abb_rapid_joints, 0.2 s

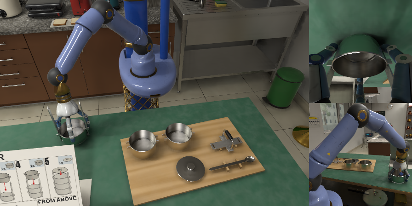R joints 52 38 4 90 20 44 -127, 480 -376 35, 33 5 -94, 40 90 19, 113, tips 0 -68 148, 55 31 147, -55 30 147. Torso joints 496. Base. Camera 1197 -156 800, -73 14 -67, 19 98 0
MoveAbsJ [52.2,37.9,4.4,89.7,20.3,43.6,-127.3], vmax, fine, tool0;
g_MoveTo 113.0;
Set_thumb [0.0,-67.9,147.5];
Set_index [54.8,31.2,147.3];
Set_middle [-54.7,30.2,147.3];
Set_torso [496.3];
Set_base [0.0,0.0,0.0];

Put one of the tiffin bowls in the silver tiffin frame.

MoveAbsJ [52.3,37.9,4.5,89.8,20.4,43.5,-127.4], vmax, fine, tool0;
g_MoveTo 118.2;
Set_thumb [0.0,-71.4,147.5];
Set_index [58.3,33.2,147.3];
Set_middle [-58.7,32.6,147.2];
Set_base [0.1,0.0,0.0];
